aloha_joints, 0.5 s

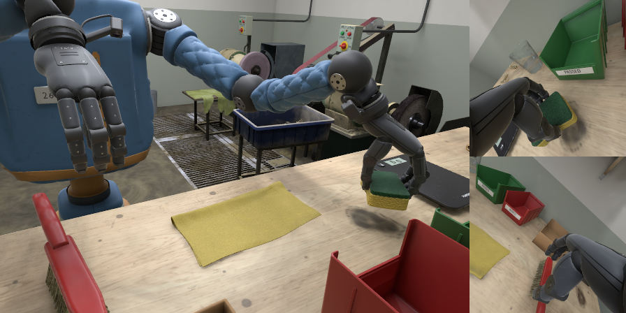R joints 90 14 -68 97 45 -95 65, 575 -1 180, 9 1 -100, 99 10 9, 70, tips 17 3 123, 27 90 124, 6 90 125, -16 90 121. L joints 67 26 -17 58 5 -88 40, 697 466 72, 0 0 -100, -69 -72 0, 51, tips 17 -12 124, 27 -80 125, 6 -79 125, -15 -75 121. Torso joints 342. Camera 1002 -42 360, -78 46 -42, 48 87 4
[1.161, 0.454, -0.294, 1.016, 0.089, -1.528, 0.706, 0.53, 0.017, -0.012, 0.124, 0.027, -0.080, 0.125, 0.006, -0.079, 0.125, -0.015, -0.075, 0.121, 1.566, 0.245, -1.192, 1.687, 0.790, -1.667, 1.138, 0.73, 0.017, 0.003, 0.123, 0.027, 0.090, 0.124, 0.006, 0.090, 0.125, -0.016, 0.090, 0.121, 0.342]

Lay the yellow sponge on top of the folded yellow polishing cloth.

[1.125, 0.474, -0.323, 1.144, 0.138, -1.592, 0.699, 0.37, 0.017, -0.017, 0.124, 0.026, -0.078, 0.125, 0.006, -0.077, 0.124, -0.014, -0.073, 0.121, 1.571, 0.244, -1.190, 1.687, 0.792, -1.670, 1.138, 0.73, 0.017, 0.003, 0.123, 0.028, 0.090, 0.124, 0.006, 0.090, 0.125, -0.017, 0.090, 0.121, 0.340]
